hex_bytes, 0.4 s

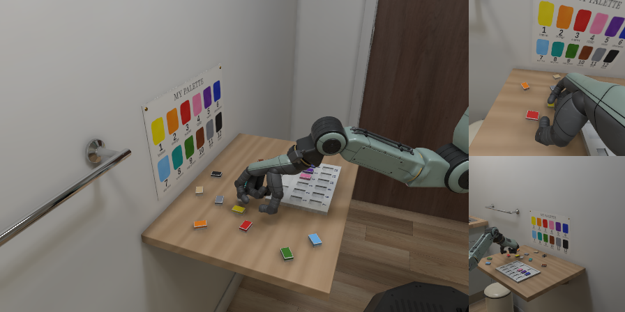R 31 532 684, -30 90 -32, -72 0 69, 20, tips 22 29 129, 23 83 130, 8 52 89, -14 48 79. Base. Camera 1375, -2 48 87, 100 3 0

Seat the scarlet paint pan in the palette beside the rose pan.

9087FB9458E17F5655D39800800800800800800800800800800800800800800800
